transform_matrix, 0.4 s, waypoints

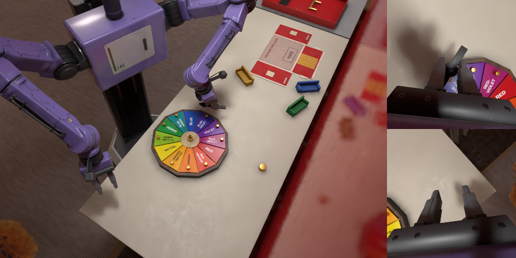R 486 -343 154, 38 -9 -92, -22 -97 0, 41. L 420 199 118, 18 38 -91, 90 -43 -1, 26. Base. Camera 928 -320 1029, -43 34 -84, 62 79 0
right matrix: 0.898 -0.223 0.379 0.486 -0.206 -0.975 -0.086 -0.343 0.388 -0.001 -0.921 0.154; gripper: 0.041
left matrix: 0.393 0.902 0.176 0.420 0.817 -0.431 0.382 0.199 0.421 -0.006 -0.907 0.118; gripper: 0.026
base: 0.000 0.000 0.000

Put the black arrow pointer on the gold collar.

right matrix: 0.898 -0.223 0.380 0.486 -0.206 -0.975 -0.086 -0.342 0.389 -0.001 -0.921 0.154
left matrix: 0.393 0.902 0.178 0.419 0.817 -0.431 0.383 0.199 0.422 -0.005 -0.907 0.118; gripper: 0.016
base: 0.000 0.000 -0.225
